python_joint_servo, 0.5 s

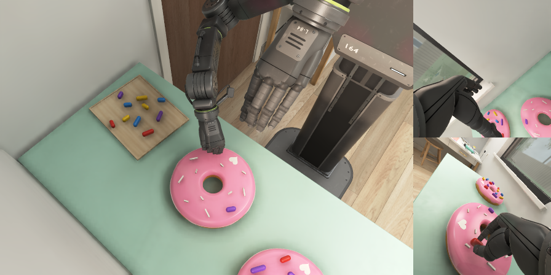R joints 13 53 -26 111 68 -61 -26, 445 -222 889, 0 0 -100, 56 83 0, 3, tips 13 28 104, 14 49 105, 6 38 53, -8 34 48, -18 33 44. L joints 147 -4 -120 72 120 -69 65, 515 -89 1325, 0 0 -100, -100 0 0, 81, tips 13 10 103, 18 -89 104, 3 -90 105, -11 -90 102, -24 -88 86. Torso joints 785. Base. Camera 783 14 1683, -38 -31 -87, -63 77 1
right.servo_j([0.233, 0.918, -0.461, 1.942, 1.189, -1.067, -0.460])
right.gripper.move(0.003)
right.move_thumb(0.013, 0.028, 0.104)
right.move_index(0.014, 0.049, 0.105)
right.move_middle(0.006, 0.038, 0.053)
right.move_ring(-0.008, 0.034, 0.048)
right.move_little(-0.018, 0.033, 0.044)
left.servo_j([2.562, -0.065, -2.090, 1.265, 2.097, -1.202, 1.137])
left.gripper.move(0.081)
left.move_thumb(0.013, 0.010, 0.103)
left.move_index(0.018, -0.089, 0.104)
left.move_middle(0.003, -0.090, 0.105)
left.move_ring(-0.011, -0.090, 0.102)
left.move_little(-0.024, -0.088, 0.086)
torso.move(0.785)
base.move(0.000, 0.000, 0.000)

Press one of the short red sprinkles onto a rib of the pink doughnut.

right.servo_j([0.214, 0.915, -0.466, 1.948, 1.174, -1.050, -0.458])
right.gripper.move(0.000)
right.move_thumb(0.014, 0.040, 0.100)
right.move_index(0.015, 0.039, 0.101)
right.move_ring(-0.008, 0.035, 0.048)
right.move_little(-0.017, 0.033, 0.044)
